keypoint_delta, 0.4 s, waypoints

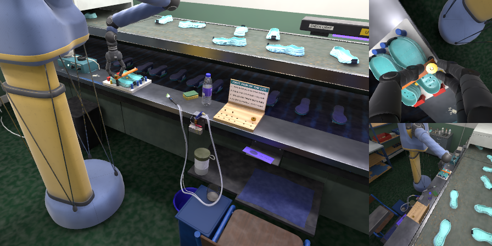R -489 700 1698, -1 100 0, -94 -1 -34, 28, tips 0 -26 177, 15 24 178, -15 24 178. Base. Camera 1562, 0 55 83, 100 -1 0

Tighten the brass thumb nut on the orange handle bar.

R500501499506501488492501512t500500500i500500500m500500500 B500500500
